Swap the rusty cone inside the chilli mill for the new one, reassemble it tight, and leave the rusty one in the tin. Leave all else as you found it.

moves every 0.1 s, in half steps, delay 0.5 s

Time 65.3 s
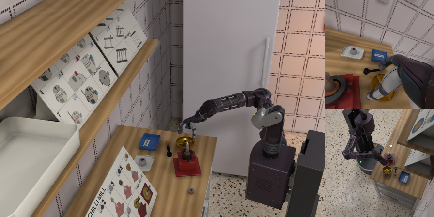C532 R523782639480593470418500557071t512497604i520581605m505581605r492534555l482533550e618738651

R500508475496494503500e498498499
R500508488
hold
hold
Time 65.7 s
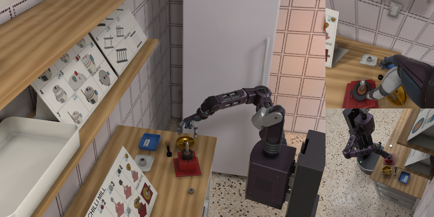C532 R522769622480590461411500546070t513498604i520581605m506581605r492534555l482533550e616734651

hold
R499524497500498500500
R500546496
R500564496500498500500
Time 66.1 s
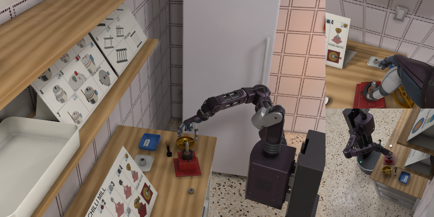C532 R522768616481588457409500541070t513498604i520581605m505581605r492534555l482533550e615733650

R500568496
R499574497
R501572498
R501562498e496518503
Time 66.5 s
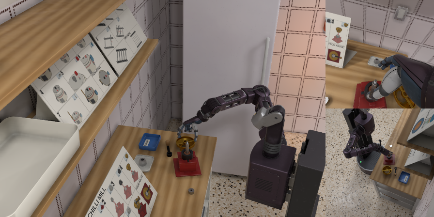C532 R522771616481588457409500541070t513498604i520581605m505581605r492534555l482533550e615733651

R501546498
R499524497
R499510497
hold
